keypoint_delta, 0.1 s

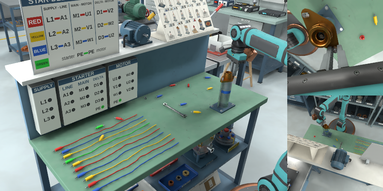R 498 610 1374, 0 100 0, -28 0 96, 12. Base. Camera 811, 1 48 87, 100 -2 0

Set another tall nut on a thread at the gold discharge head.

R500501500484500509514500491 B500500500
